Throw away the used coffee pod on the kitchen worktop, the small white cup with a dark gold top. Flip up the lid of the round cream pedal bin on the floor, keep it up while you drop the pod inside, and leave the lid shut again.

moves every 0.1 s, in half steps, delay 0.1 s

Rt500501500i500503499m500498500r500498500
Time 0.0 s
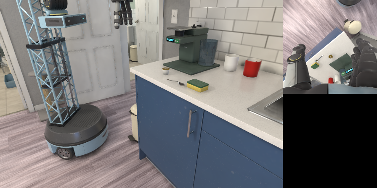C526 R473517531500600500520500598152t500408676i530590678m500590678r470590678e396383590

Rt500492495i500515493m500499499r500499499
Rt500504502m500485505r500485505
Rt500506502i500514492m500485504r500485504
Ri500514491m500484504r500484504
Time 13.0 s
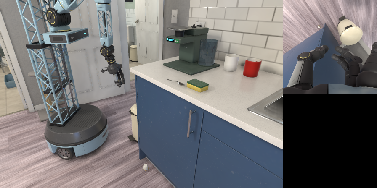C526 R454637587524597499502500600022t500483676i530626655m500528680r470517674e433454581

R500542500e500544500
R500538500e500540500
R500538500e500538500
R500540500e499540501
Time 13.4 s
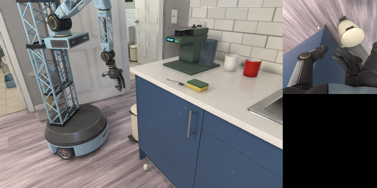C526 R454646587524597499502500600022t500483676i530626655m500528680r470517674e433463581

R500544500e500544500
R499544501e500544500
R500542500e500544500
R500540500e499540501
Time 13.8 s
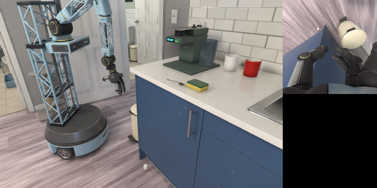C526 R454655587524597499502500600022t500483676i530626655m500528680r470517674e433472581

R500544500e500544500
R500544500e500544500
R500542500e500542500
R500540500e500540500
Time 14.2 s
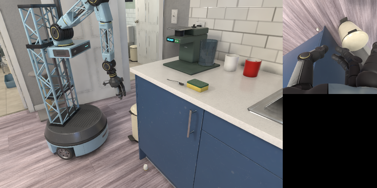C526 R454664587524597499502500600022t500483676i530626655m500528680r470517674e433481581

R500540500e500540500
R500534500e496534501
R499526499e493526501
R500516500e496518501
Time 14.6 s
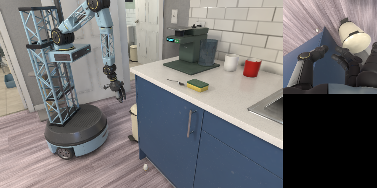C526 R454672587524597499502500600022t500483676i530626655m500528680r470517674e433489581

R500508500e499508501
Re500504500
hold
hold
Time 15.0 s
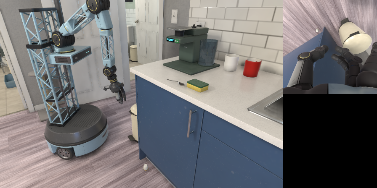C526 R454674587524597499502500600022t500483676i530626655m500528680r470517674e432491581

R500502500
R500508500
R500516500e501516501
R500524500e499524501
R500532500e497532500
